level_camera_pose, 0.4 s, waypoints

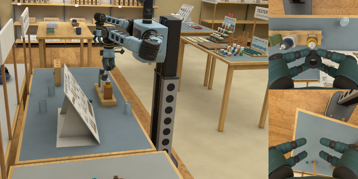R -239 529 2291, 0 100 0, 50 0 -86, 28, tips 19 -22 109, 19 22 109, -19 22 109, -19 -22 109. L -124 524 1667, 0 100 -1, 24 -1 -97, 11, tips 19 14 108, 19 -14 108, -19 -13 107, -19 14 108. Base. Camera 728, 2 35 94, 100 -5 0
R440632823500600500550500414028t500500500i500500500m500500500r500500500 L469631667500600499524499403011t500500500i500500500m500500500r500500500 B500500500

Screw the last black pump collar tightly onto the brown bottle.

R440632823500600500551500414027t500499499m500500499 L469636668499600499525500403000t500495497i500509494m500508494r500491494
